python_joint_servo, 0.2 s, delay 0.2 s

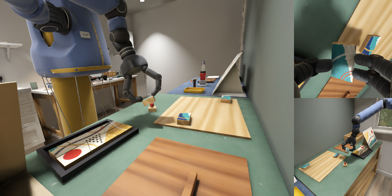R joints 101 54 -117 124 -64 -28 133, 706 -307 110, 41 -4 -91, 85 40 36, 36, tips 0 -30 159, 15 28 160, -15 28 160. Torso joints 733. Camera 929 -769 242, -43 87 -25, 90 42 -7
arm.servo_j([1.757, 0.945, -2.042, 2.171, -1.116, -0.493, 2.320])
arm.gripper.move(0.036)
arm.move_thumb(0.000, -0.030, 0.159)
arm.move_index(0.015, 0.028, 0.160)
arm.move_middle(-0.015, 0.028, 0.160)
torso.move(0.733)

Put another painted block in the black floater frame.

arm.servo_j([1.777, 1.097, -2.073, 2.283, -1.214, -0.410, 2.687])
arm.gripper.move(0.021)
arm.move_thumb(0.000, -0.023, 0.156)
arm.move_index(0.015, 0.024, 0.159)
arm.move_middle(-0.015, 0.024, 0.159)
